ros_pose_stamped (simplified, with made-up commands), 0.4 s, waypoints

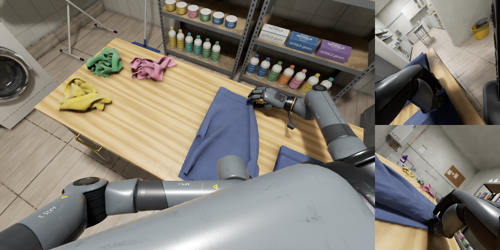R 494 -459 827, 50 36 -78, 59 52 62, 18, tips 17 31 123, 25 65 125, 6 65 125, -14 64 121. L 108 -234 829, -2 -1 -100, 71 70 -2, 18, tips 17 -30 124, 25 -64 125, 6 -64 125, -14 -63 121. Base. Head -18 60. Camera 113 -20 1484, 47 -15 -87, -31 -95 0
right_pose: {position: {x: 0.4939, y: -0.4586, z: 0.8271}, orientation: {x: 0.396, y: 0.857, z: 0.286, w: 0.161}}
right_gripper: {position: 0.0176}
right_thumb: {thumb_x: 0.0173, thumb_y: 0.0305, thumb_z: 0.1233}
right_index: {index_x: 0.0251, index_y: 0.0647, index_z: 0.1246}
right_middle: {middle_x: 0.0056, middle_y: 0.0647, middle_z: 0.1246}
right_ring: {ring_x: -0.0141, ring_y: 0.0644, ring_z: 0.1211}
left_pose: {position: {x: 0.1080, y: -0.2336, z: 0.8289}, orientation: {x: -0.384, y: -0.923, z: 0.008, w: 0.005}}
left_gripper: {position: 0.0181}
left_thumb: {thumb_x: 0.0168, thumb_y: -0.0295, thumb_z: 0.1236}
left_index: {index_x: 0.0251, index_y: -0.0641, index_z: 0.1248}
left_middle: {middle_x: 0.0056, middle_y: -0.0641, middle_z: 0.1247}
left_ring: {ring_x: -0.0140, ring_y: -0.0633, ring_z: 0.1207}
base: {forward: 0.0000, left: 0.0000, turn_left: 0.000}
head: {pan: -0.315, tilt: 1.048}

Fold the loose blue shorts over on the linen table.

right_pose: {position: {x: 0.4871, y: -0.4657, z: 0.8283}, orientation: {x: 0.397, y: 0.857, z: 0.286, w: 0.161}}
right_gripper: {position: 0.0300}
right_thumb: {thumb_x: 0.0165, thumb_y: 0.0210, thumb_z: 0.1243}
right_index: {index_x: 0.0249, index_y: 0.0675, index_z: 0.1245}
right_middle: {middle_x: 0.0056, middle_y: 0.0667, middle_z: 0.1246}
right_ring: {ring_x: -0.0149, ring_y: 0.0677, ring_z: 0.1211}
left_pose: {position: {x: 0.1018, y: -0.2407, z: 0.8298}, orientation: {x: -0.384, y: -0.923, z: 0.008, w: 0.005}}
left_gripper: {position: 0.0214}
left_thumb: {thumb_x: 0.0168, thumb_y: -0.0283, thumb_z: 0.1236}
left_index: {index_x: 0.0249, index_y: -0.0662, index_z: 0.1247}
left_middle: {middle_x: 0.0056, middle_y: -0.0659, middle_z: 0.1244}
left_ring: {ring_x: -0.0139, ring_y: -0.0663, ring_z: 0.1208}
base: {forward: -0.0001, left: 0.0000, turn_left: 0.000}
